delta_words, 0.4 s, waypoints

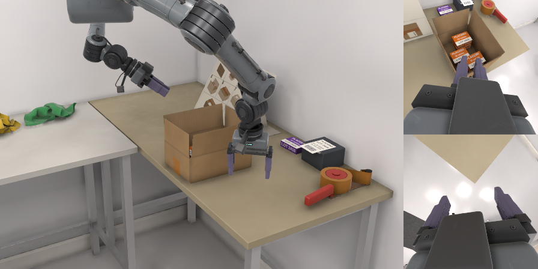R 140 749 1413, 2 99 14, 98 0 -20, 94. L -128 673 1874, 82 57 -8, -9 0 -100, 17. Base. Camera 972, 0 41 91, 100 -1 0

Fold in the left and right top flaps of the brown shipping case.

R right 0 L right 1 close 6 B527408626
